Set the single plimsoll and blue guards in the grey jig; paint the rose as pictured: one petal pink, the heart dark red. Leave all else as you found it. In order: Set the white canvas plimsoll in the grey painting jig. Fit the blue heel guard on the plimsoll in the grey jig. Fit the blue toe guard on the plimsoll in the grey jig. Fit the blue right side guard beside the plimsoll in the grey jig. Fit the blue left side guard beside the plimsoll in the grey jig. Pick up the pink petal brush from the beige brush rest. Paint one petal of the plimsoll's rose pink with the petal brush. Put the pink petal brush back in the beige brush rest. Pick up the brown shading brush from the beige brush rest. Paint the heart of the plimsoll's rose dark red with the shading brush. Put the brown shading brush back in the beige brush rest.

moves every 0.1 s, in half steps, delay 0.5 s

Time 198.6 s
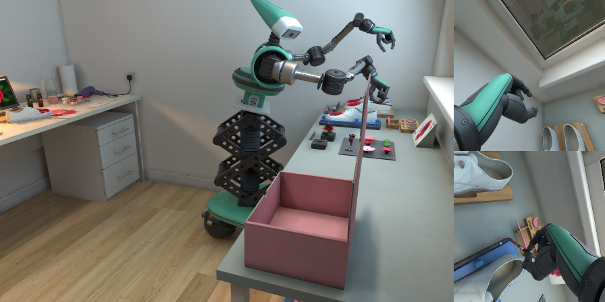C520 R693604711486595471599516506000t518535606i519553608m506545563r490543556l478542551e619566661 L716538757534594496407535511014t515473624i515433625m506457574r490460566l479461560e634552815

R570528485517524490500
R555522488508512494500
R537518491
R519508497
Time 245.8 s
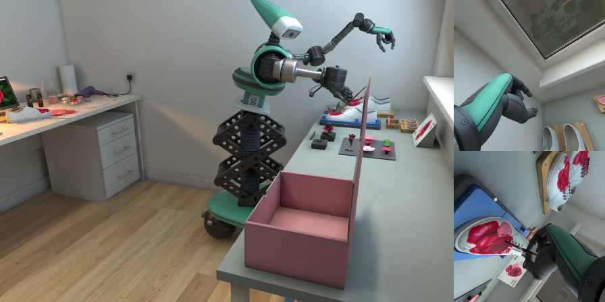C520 R659605721537541417576539552000t517535607i519553609m506544566r490542559l479540554e620562665 L716538757534594496407535511014t515473624i515433625m506457574r490460566l479461560e634552815

R492490516
R490482530e511482530
R512474534504504501500e512466532
R541470523510510503500e508472523
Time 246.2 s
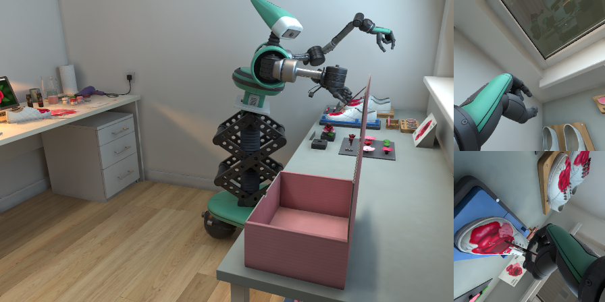C520 R658605721536541416576539552000t517535607i519553609m506544566r490542559l479540554e621561665 L716538757534594496407535511014t515473624i515433625m506457574r490460566l479461560e634552815

R575474499519522507500e503490505
R598484474528532512500e500502494
R597492461534538511500t501503499m500500501e497508489
R581498461539542508500t501503498i500496497e496510491
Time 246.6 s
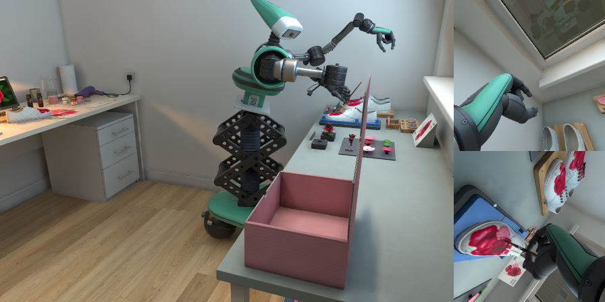C520 R657603725536541416576539552000t518535607i519553608m506544566r490542559l479540554e622560668 L716538757534594496407535511014t515473624i515433625m506457574r490460566l479461560e634552815

R564502463540542506500t501504498i500495497m500500499r500500499l500501499
R553506462540542504500t501505498m500501497r500501498
R545510464539542502500i501494497m500500497l500501498
R540512465539542500500t501504498i501496497m500500498r500501498
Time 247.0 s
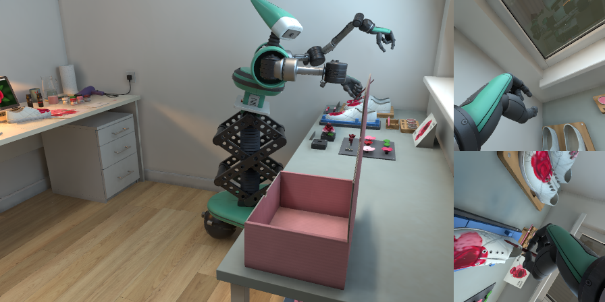C520 R673599724518556419582537543000t518535607i519553608m506544567r490542559l479540554e623557671 L716538757534594496407535511014t515473624i515433625m506457574r490460566l479461560e634552815

R535514468540542498500t501503499i501497498m500500501r500499500l501500500
R532514471538542496500t500503499m500500502r500499501l501500501
R531516475539542494500r500499502l500499502
R533518478539542492500m500500502
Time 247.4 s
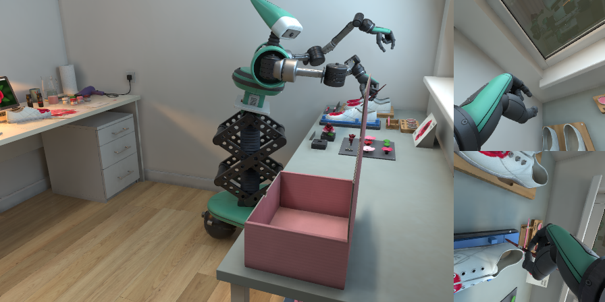C520 R685601717491577437592531525000t518535607i519553608m506545565r490542558l478541553e622560669 L716538757534594496407535511014t515473624i515433625m506457574r490460566l479461560e634552815

R537522479538542489500
R542524480537542487500
R554528483535540486500e493518494
R564532486533538484500e498514506
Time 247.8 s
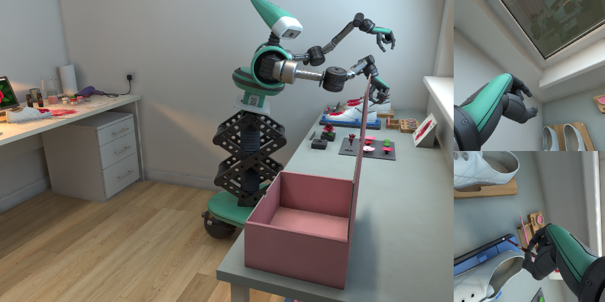C520 R692604711477591466597526504000t519535607i519553608m506544566r490542558l479541553e620564666 L716538757534594496407535511014t515473624i515433625m506457574r490460566l479461560e634552815

R570534487526532486500t500504498i500496497
R567532491518522488500i500495497m500500499r500501499l501501499
R552530493508512494500t500505498i501495497m500500498r500501498
R534526497503504497500t500505497m500500497l501501498
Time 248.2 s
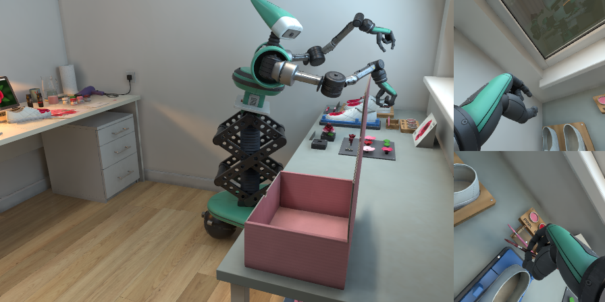C520 R700609708479598500596521480000t518535607i519553608m506544567r490541559l478540554e618569663 L716538757534594496407535511014t515473624i515433625m506457574r490460566l479461560e634552815

R516514500t500506497i501494496m500500497r500501498l500501498
Rt501505498i501494497
R500498500t500503499i500496498
Rt500502499i501497498m500500501r500499501l500499501
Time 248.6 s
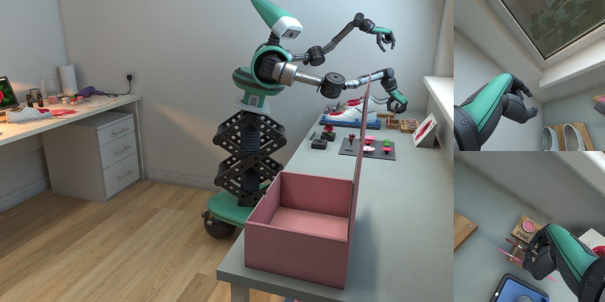C520 R715617706489597520592518464000t518535607i519553608m507544567r490542559l478541553e619571668 L716538757534594496407535511014t515473624i515433625m506457574r490460566l479461560e634552815

R500500500m500500503r500499502l500499502
R500508500
R500518500r500500502l501499502
R500522500
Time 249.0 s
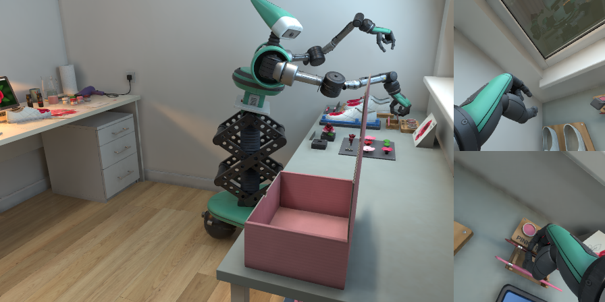C520 R718620706490597521591518464000t518535607i519553608m507544563r490543557l478542551e620571672 L716538757534594496407535511014t515473624i515433625m506457574r490460566l479461560e634552815

R501522498
R501522498
R501520498
R500512500
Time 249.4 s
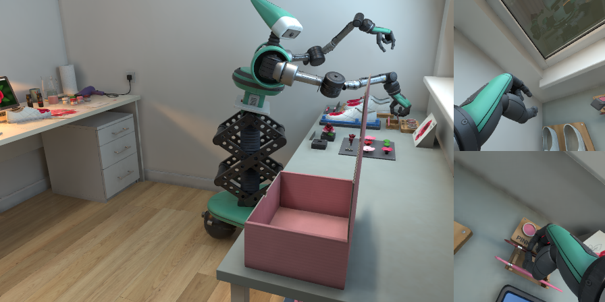C520 R718621706490597521592517464000t518535607i519552608m507544566r490542558l478541553e620571673 L716538757534594496407535511014t515473624i515433625m506457574r490460566l479461560e634552815

hold
Rt500504498
Rt500505498i500497499r500500499l500501499
R500500500i500496498m500500499r500500498
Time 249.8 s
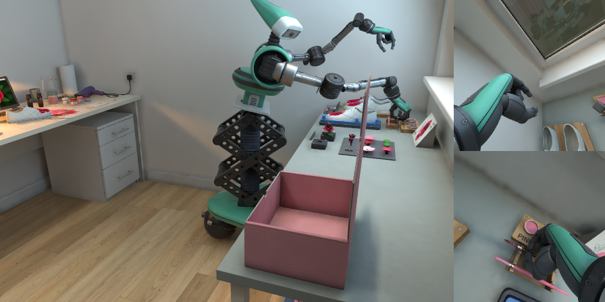C520 R718626706490597521592517464000t518535607i520552608m507544566r490542560l479540554e620573674 L716538757534594496407535511014t515473624i515433625m506457574r490460566l479461560e634552815

Rm500500498l500501498
Rr499501498
Rm500500498
R500500500
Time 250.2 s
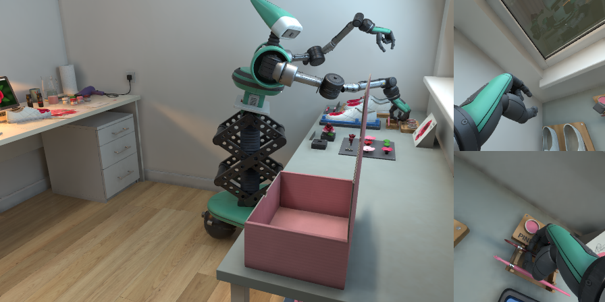C520 R718626706490597521592517464000t518535606i520552607m507544566r490542560l479540554e620573674 L716538757534594496407535511014t515473624i515433625m506457574r490460566l479461560e634552815

hold
hold
hold
Rr500500499
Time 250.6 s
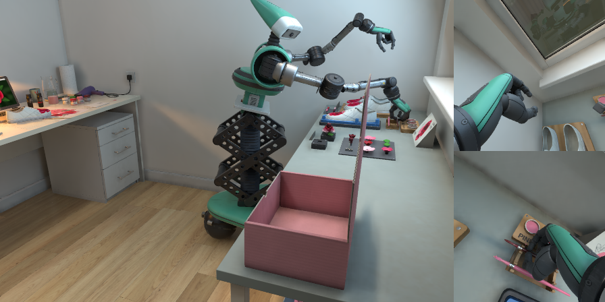C520 R718626706490597521592517464000t518535606i519552608m507544564r490543557l478541552e620573674 L716538757534594496407535511014t515473624i515433625m506457574r490460566l479461560e634552815

Rt500503499i500498499
Rt500499500i500501500r500500501
Rr500500501
Rt500498500i500502500
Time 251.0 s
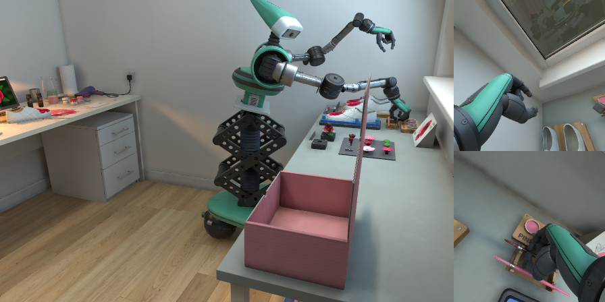C520 R718626706490597521592517464000t518535606i519552608m507544564r490543557l478541552e620573674 L716538757534594496407535511014t515473624i515433625m506457574r490460566l479461560e634552815

Rt500497500i500503500
Rt500496500i499504500r500500499
Rt500494500i499509500m500499504r500499503l500498502
Rt500497500m500500506r500498504l501497503
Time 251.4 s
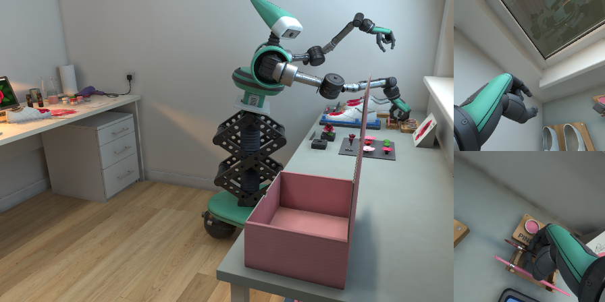C520 R718626706490597521592517464000t518534606i519552608m507544564r490543557l478541552e620573674 L716538757534594496407535511014t515473624i515433625m506457574r490460566l479461560e634552815

Rt500501500m500500506r500499504l500499505
Rt500503500m500500506r500500504l500500504
R500488500t500503500m500499505r500501503
R498474499r500500502l501500502
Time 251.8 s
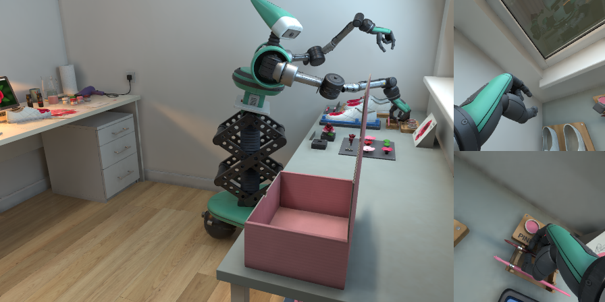C520 R718626706490597521592517464005t518530606i519556608m507544564r490543557l478541552e620573674 L716538757534594496407535511014t515473624i515433625m506457574r490460566l479461560e634552815

R489458495r500500502l501500502
R472446490
R449438482r500499501
R432434476r500499501
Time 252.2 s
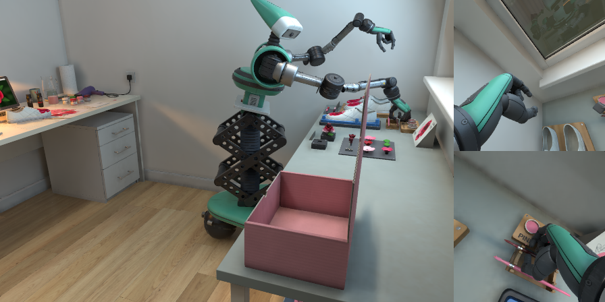C520 R718626706490597521592517464008t518530606i518563608m507544571r490541563l478539557e620573674 L716538757534594496407535511014t515473624i515433625m506457574r490460566l479461560e634552815

R423432471
R420432473e466492425
R428438475499498502500e469486438
R440446478
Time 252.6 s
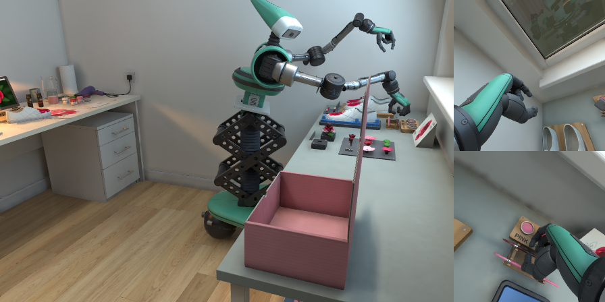C520 R714617705490597521592517464007t518531606i518563608m507543574r490541565l479539559e619572669 L716538757534594496407535511014t515473624i515433625m506457574r490460566l479461560e634552815

R455458484
R466470489
R479482494
hold
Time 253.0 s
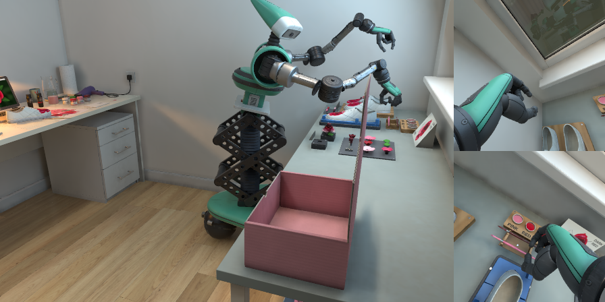C520 R699603699491597521592516463007t518531606i518563608m507543574r490540566l479539559e613572652 L716538757534594496407535511014t515473624i515433625m506457574r490460566l479461560e634552815

R498498499
hold
hold
hold
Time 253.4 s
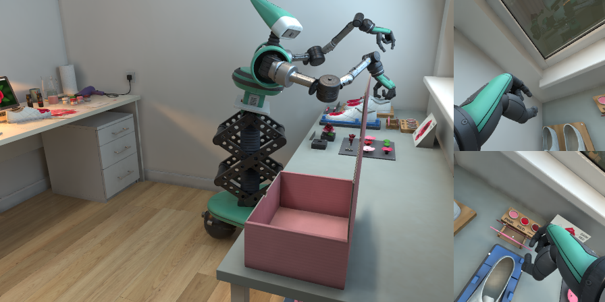C520 R690595696490597520592517464007t518531606i518563608m507543574r490540566l479539559e608570644 L716538757534594496407535511014t515473624i515433625m506457574r490460566l479461560e634552815

hold
hold
hold
hold
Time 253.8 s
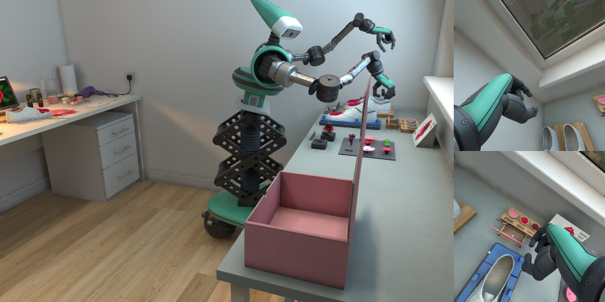C520 R690594696490597521592517464007t518531606i518563608m507543574r490540566l479539559e608570644 L716538757534594496407535511014t515473624i515433625m506457574r490460566l479461560e634552815

hold
hold
hold
hold
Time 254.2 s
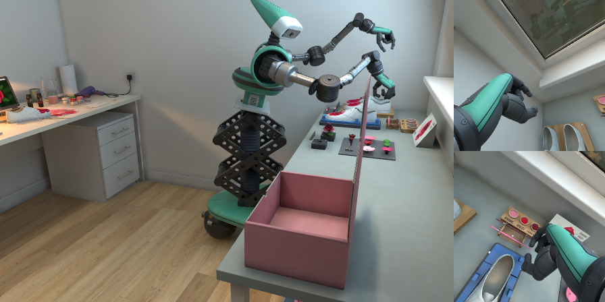C520 R690594696490597521592517464007t518531606i518563608m507543574r490540566l479539559e608570644 L716538757534594496407535511014t515473624i515433625m506457574r490460566l479461560e634552815

hold
hold
hold
hold
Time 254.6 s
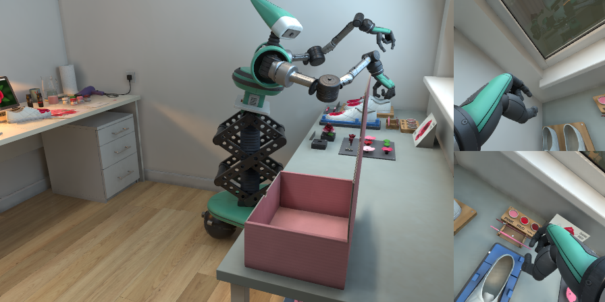C520 R690594696490597521592517464007t518531606i518563608m507543574r490540566l479539559e608570644 L716538757534594496407535511014t515473624i515433625m506457574r490460566l479461560e634552815

hold
hold
hold
hold
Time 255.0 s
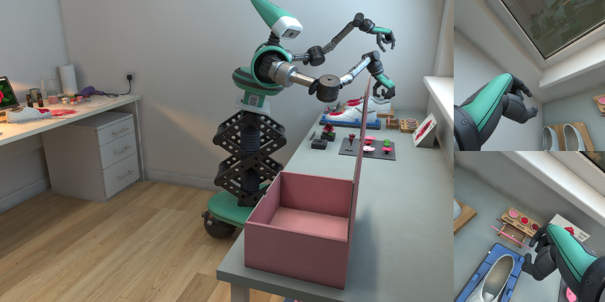C520 R690594696490597521592517464007t518531606i518563608m507543574r490540566l479539559e608570644 L716538757534594496407535511014t515473624i515433625m506457574r490460566l479461560e634552815

done
